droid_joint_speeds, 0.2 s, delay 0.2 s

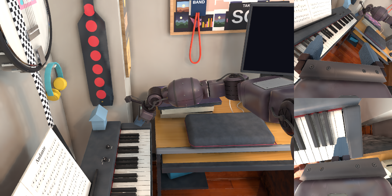R joints 20 77 -7 78 -106 51 -4, 630 -678 78, 48 -10 -87, 0 -99 11, 0. L joints 33 5 8 141 62 -89 173, 515 89 280, 41 -88 -23, -85 -46 26, 94. Torso joints 165. Camera 555 357 798, 2 -87 -49, -100 -1 -4

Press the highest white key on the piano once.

[0.06, -0.05, -0.04, -0.06, -0.02, -0.01, -0.03, 1.00, 0.00, 0.00, 0.00, -0.01, 0.00, 0.00, 0.00, 0.00, 0.000]
